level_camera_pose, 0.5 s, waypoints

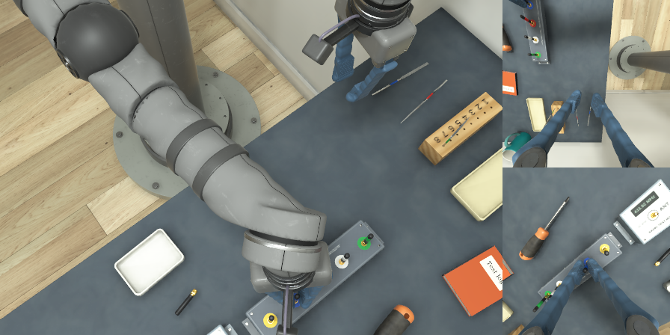R 66 752 87, 13 98 -15, -99 12 -10, 6. L 144 605 375, 0 100 0, -48 0 88, 22. Camera 821, 0 93 37, 100 0 0
R517688272513598485401512490006 L536651344500600500452500588022

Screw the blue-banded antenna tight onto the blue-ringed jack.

R517688272514598485438520576022
